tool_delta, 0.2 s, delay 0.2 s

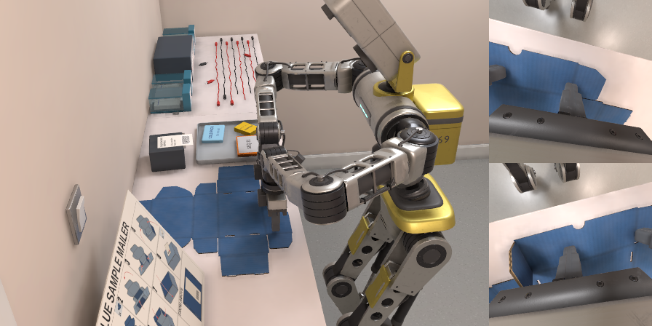R 39 927 1309, 1 99 -17, 6 -17 -98, 0. L 46 916 1181, 0 100 0, 6 0 -100, 0. Base. Camera 1823, -2 52 85, 100 4 0

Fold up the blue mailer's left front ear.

R500498507500500500500 L501573504500500500500
